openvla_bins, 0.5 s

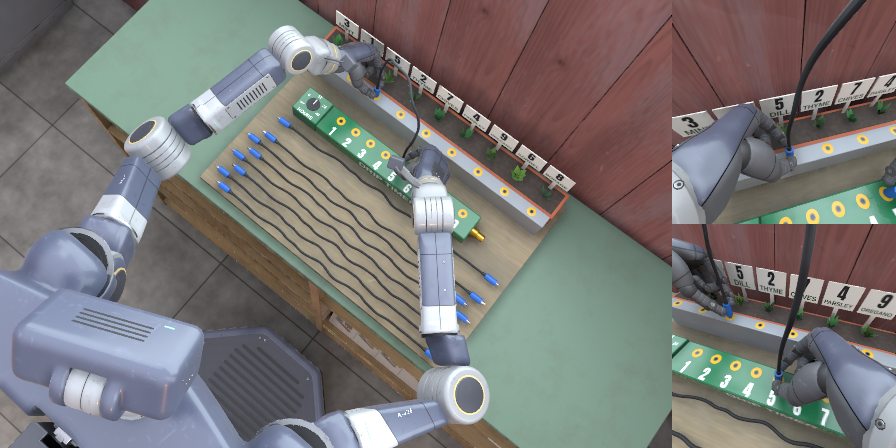R 139 -123 1374, -44 -7 90, 63 -73 25, 6, tips 14 32 125, 16 63 126, 7 44 68, -10 42 61, -21 39 55. L 81 -280 1388, 41 56 72, -58 77 -27, 7, tips 16 -32 124, 16 -62 126, 7 -45 65, -10 -42 57, -22 -41 51. Base. Camera 1363, 1 -28 -96

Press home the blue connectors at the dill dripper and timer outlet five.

126 124 118 145 142 124 16 128 128 128 128 128 128 128 128 131 128 127 132 128 128 130 127 128 116 145 140 124 13 128 128 128 128 128 127 127 128 133 128 130 132 128 129 133 128 128 128
